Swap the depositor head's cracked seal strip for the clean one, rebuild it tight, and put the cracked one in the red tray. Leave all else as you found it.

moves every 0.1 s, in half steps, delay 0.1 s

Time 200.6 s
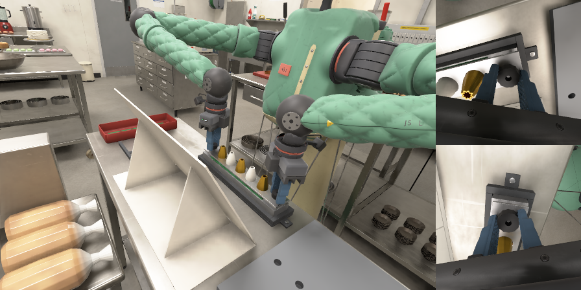C528 R503596421500600500563500578029e428507516 L545596362500600500502500400029e652512303

R501498502500612500500 L501496502499612498500
R501498502498610501500 L501496502499610498500
R501498502498610501500e500512500 L501496502500610500500e492494498
R501498502500610500500 L501496502500610500500
R501498502500610500500e499510498 L501496502499610498500
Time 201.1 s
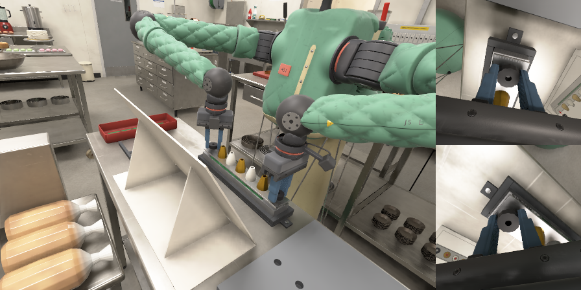C528 R503596421500600500599500484029e428509516 L545596362500600500414500449029e652511303

R501498502500608500500 L501496502499608498500e487494498
R501498502500610500500 L501496502500610500500
R501498502498610501500 L501496502500610500500e493494500
R501498502498612501500 L501496502499612498500
R499498503500606500500e498514501 L501496502499606498500
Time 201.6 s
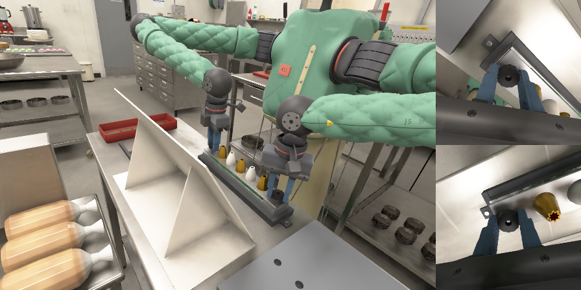C528 R503596421499600500535500406029e427512517 L545596362500600500413500549029e652510303

R499498503499586498500 L501496502500586500500
R501498502498564501500 L501496502500564500500
R501496502498532501500 L501496502500532500500
R501496502500510500500 L501496502500510500500
hold
